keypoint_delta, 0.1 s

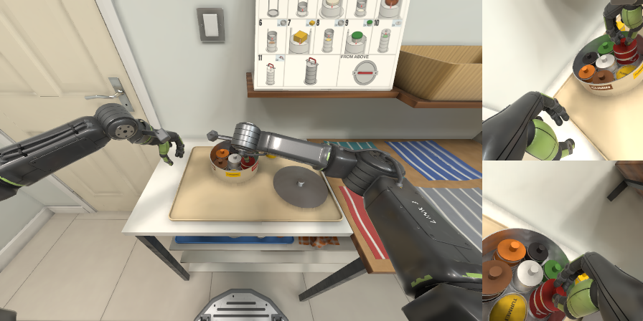R 28 417 465, 4 99 12, 22 -13 97, 9, tips 16 33 124, 24 56 125, 6 58 125, -10 43 56, -22 42 51. L -235 384 421, -1 100 -1, -34 -1 -94, 29, tips 15 -25 124, 24 -69 125, 7 -69 125, -10 -41 65, -21 -39 59. Base. Head 0 43. Camera 1282, 0 68 73, 100 0 0

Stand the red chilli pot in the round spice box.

R499505498502499509498501491t502513496i499494498m500494497r499500500l500500500 L500500500498500496501500504t500500500i500501500m500500500r500500500l500500500 B500500500
